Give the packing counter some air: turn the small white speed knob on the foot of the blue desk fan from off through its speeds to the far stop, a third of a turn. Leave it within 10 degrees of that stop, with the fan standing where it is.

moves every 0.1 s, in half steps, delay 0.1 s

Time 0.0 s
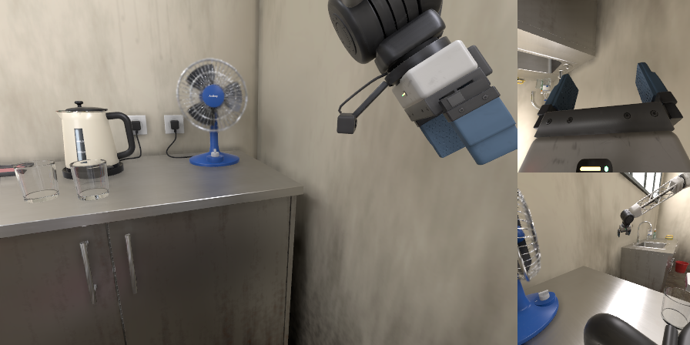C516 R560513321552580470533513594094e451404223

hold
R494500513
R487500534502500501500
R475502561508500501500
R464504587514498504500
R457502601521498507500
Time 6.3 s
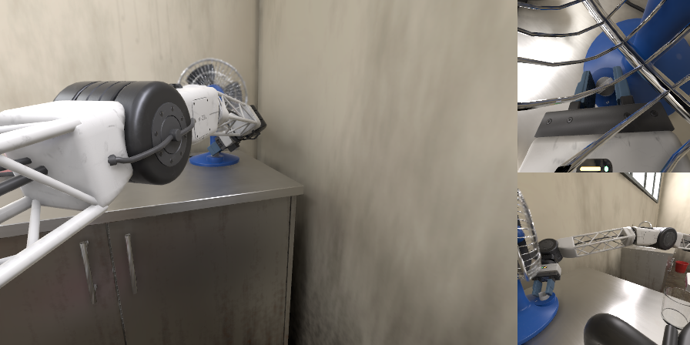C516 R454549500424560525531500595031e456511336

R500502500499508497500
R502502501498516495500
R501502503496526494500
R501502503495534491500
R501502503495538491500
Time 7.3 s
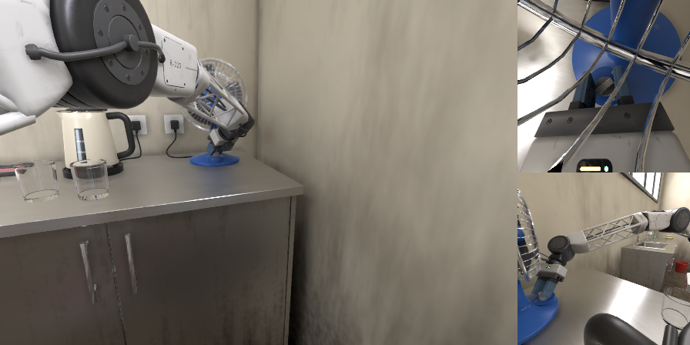C516 R455549502451568555575500566031e448484324

R504500502495540496500
R502500501496540498500
R504500502498540499500
R502500501496538498500
R502500501498538499500
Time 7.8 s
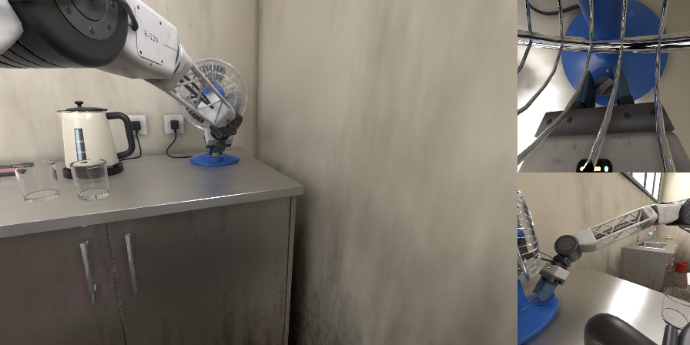C516 R456549502472570566592500538031e444477321

R503500499498540499500
R504500500498538499500
R503500499500536500500
R503500499500536500500
R503500499502534501500
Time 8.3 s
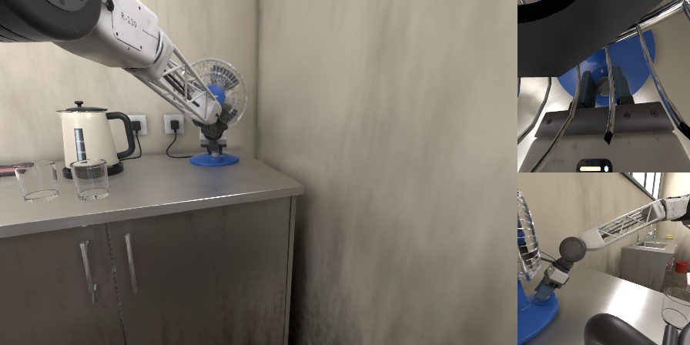C516 R457549503499571571600500502030e437470319

R503500499503530499500
R503500499503528499500
R500500500503530499500
R501500498503530499500
R501500498504530500500
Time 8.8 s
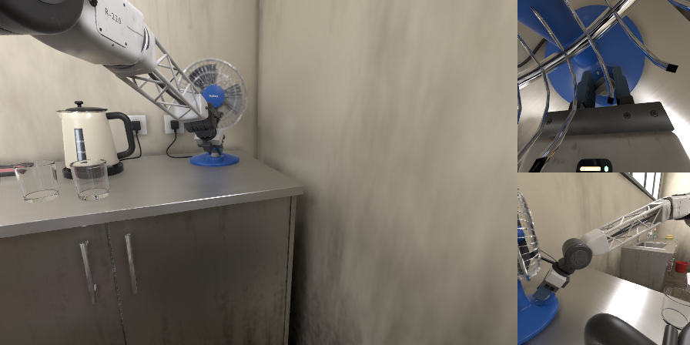C516 R458549502516570570597500477030e434469319

R501500498505532498500
R501500498505534498500
R501500498505536498500
R501500498506538496500
R499500497507540494500
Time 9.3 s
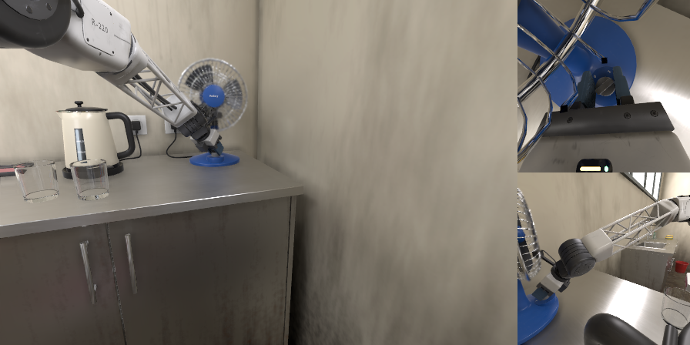C516 R459549502538566564586500449030e429472320

R498500499507538494500
R498500499507536494500
R498500499504530495500
R497500501504522495500
R497500501503512497500
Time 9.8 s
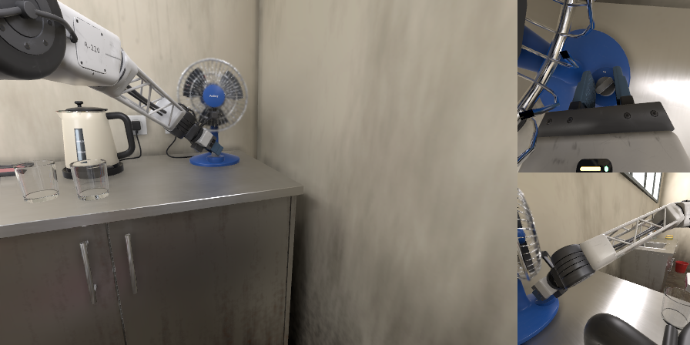C516 R460549501559561552566500425030e424479323

R497500503501504498500
hold
hold
hold
hold
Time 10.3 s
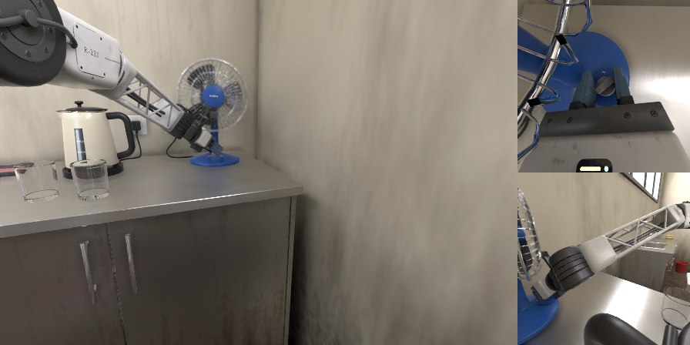C516 R460549501562560551563500423030e423481324

hold
hold
hold
R497502503500500500514
hold
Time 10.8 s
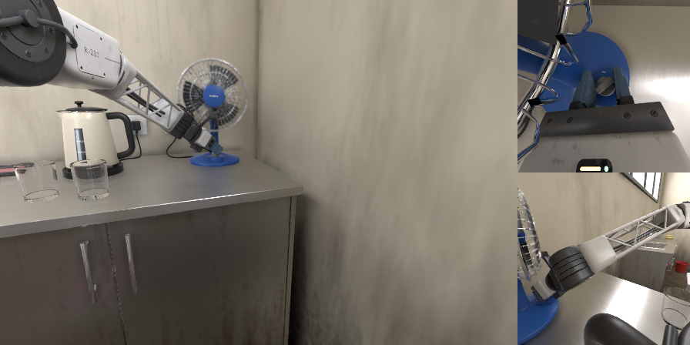C516 R460549501562560551563500422030e423481324

hold
R499500502
hold
R495498496500494500500
R489496491500488500500
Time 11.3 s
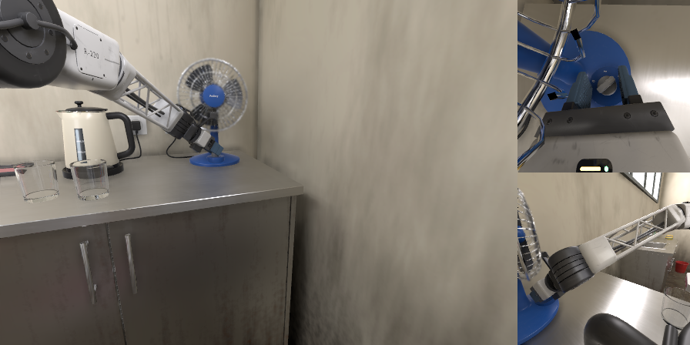C516 R459549501562560551564500423044e423482324

R478488480500478500500
R471484467499468502500
R470478458496464505500
R475478452490464507540
R479476449485466509540
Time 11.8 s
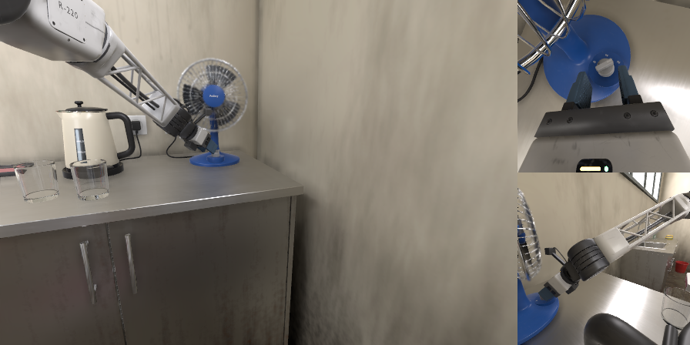C516 R453545493546562563581500441044e423468315

R483472449482470512540
R486470448477474512540
R489468445475476513540
R492460440475478513530
R495448432474478510500
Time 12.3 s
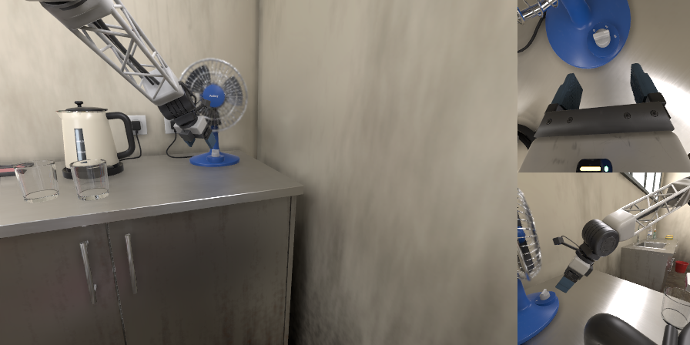C516 R449536477522578558594500465085e427447301

R494448434479482508500
R493454447487488505500
R494474469
R499488488
hold
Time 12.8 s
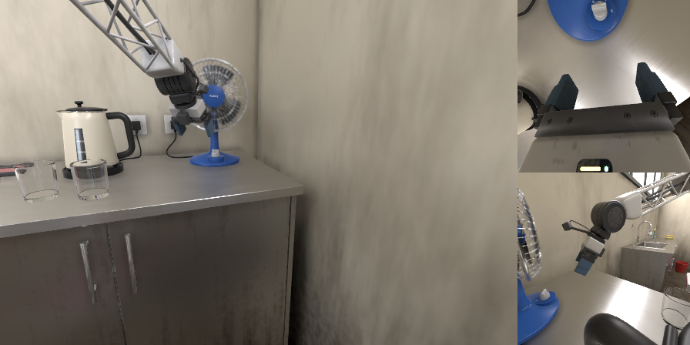C516 R448527466514585552597500474094e428438292

hold
hold
hold
hold
hold
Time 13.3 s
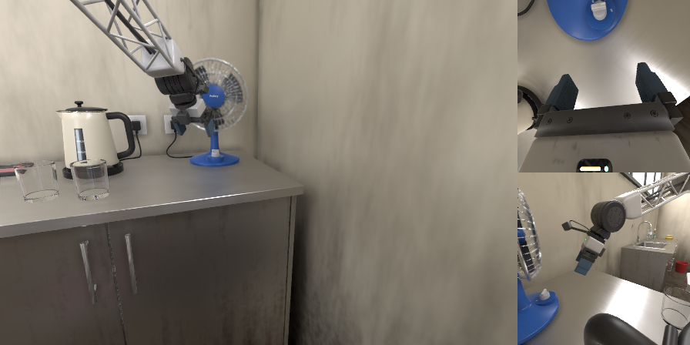C516 R448527466514585551596500474094e428438292

hold
hold
hold
hold
hold
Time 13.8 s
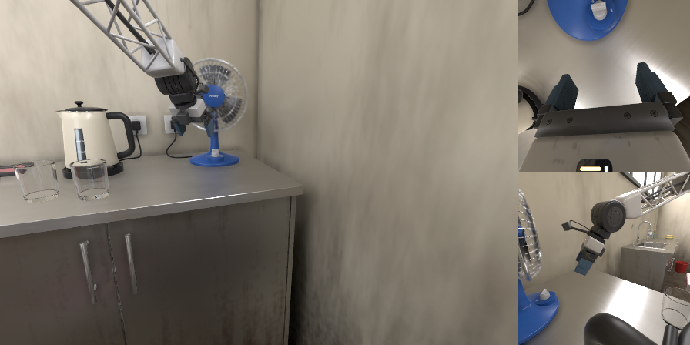C516 R448527466514585551596500474094e428438292

hold
hold
hold
hold
hold
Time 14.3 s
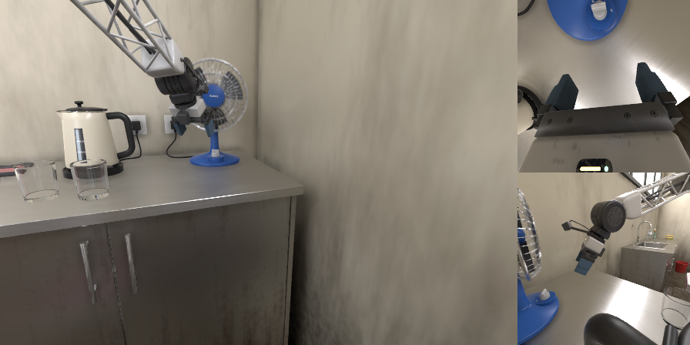C516 R448527466514585551596500474094e428438292

hold
hold
hold
hold
hold
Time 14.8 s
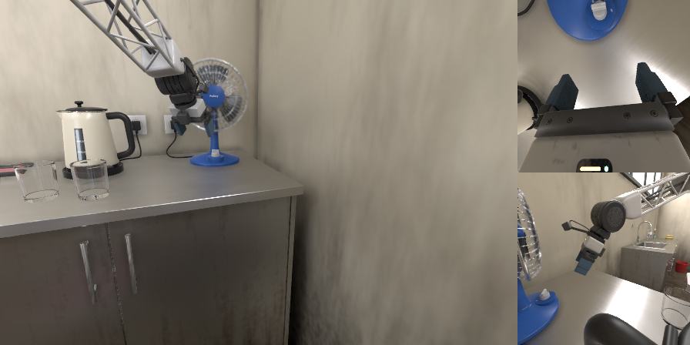C516 R448527466514585551596500474094e428438292

hold
hold
hold
hold
hold
